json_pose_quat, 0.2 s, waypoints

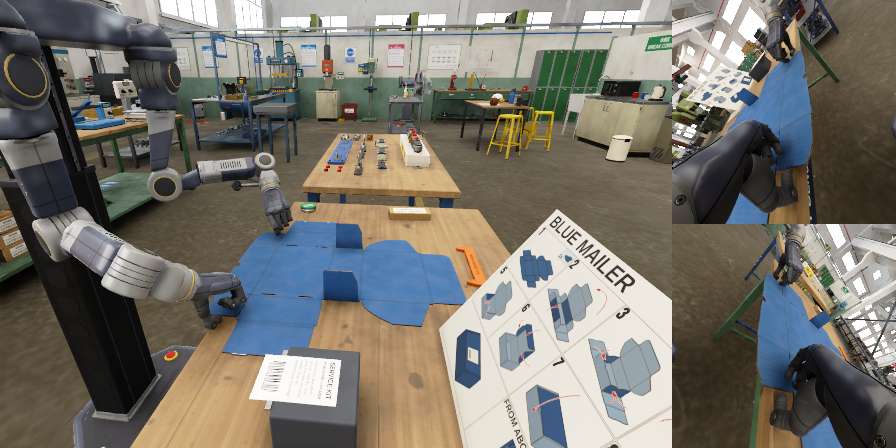R 392 -193 799, 22 9 -97, 34 93 16, 13, tips 17 27 106, 17 68 108, 6 43 74, -10 40 67, -21 39 59. L 392 195 800, 22 -10 -97, -34 93 -17, 14, tips 17 -27 106, 17 -68 108, 6 -43 75, -10 -40 66, -22 -39 60. Base. Camera 681 -725 1262, -11 91 -41, 99 11 0
{"right": {"position": [0.392, -0.193, 0.799], "rotation": [0.102, 0.179, 0.976, 0.065], "gripper": 0.013, "thumb": [0.017, 0.027, 0.106], "index": [0.017, 0.068, 0.108], "middle": [0.006, 0.043, 0.074], "ring": [-0.010, 0.040, 0.067], "little": [-0.021, 0.039, 0.059]}, "left": {"position": [0.392, 0.195, 0.800], "rotation": [0.102, -0.179, 0.976, -0.068], "gripper": 0.014, "thumb": [0.017, -0.027, 0.106], "index": [0.017, -0.068, 0.108], "middle": [0.006, -0.043, 0.075], "ring": [-0.010, -0.040, 0.066], "little": [-0.022, -0.039, 0.060]}, "base": [0.000, 0.000, 0.000]}

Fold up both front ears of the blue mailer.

{"right": {"position": [0.393, -0.192, 0.797], "rotation": [0.102, 0.179, 0.976, 0.066], "gripper": 0.014, "thumb": [0.018, 0.026, 0.106], "middle": [0.006, 0.044, 0.074], "ring": [-0.010, 0.041, 0.066], "little": [-0.021, 0.039, 0.060]}, "left": {"position": [0.393, 0.196, 0.799], "rotation": [0.101, -0.179, 0.976, -0.068], "thumb": [0.017, -0.026, 0.107], "index": [0.017, -0.067, 0.108], "middle": [0.006, -0.044, 0.074], "little": [-0.021, -0.039, 0.060]}}
